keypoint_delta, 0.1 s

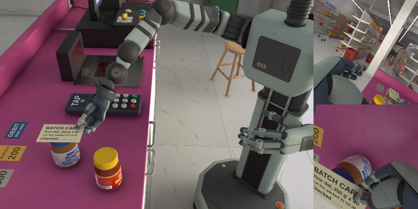R -233 586 632, -54 15 -83, -5 98 21, 0, tips 13 34 105, 17 47 105, 4 45 105, -11 42 102. L 211 384 429, -72 16 67, 69 9 72, 81, tips 13 10 103, 18 -89 104, 3 -89 105, -11 -90 102. Camera 707, 1 62 79, 100 -1 0

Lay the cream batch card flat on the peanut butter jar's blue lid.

R500499500500495498499507501t500495500i500505500m500505500r500506500 L500500500500500501500499501
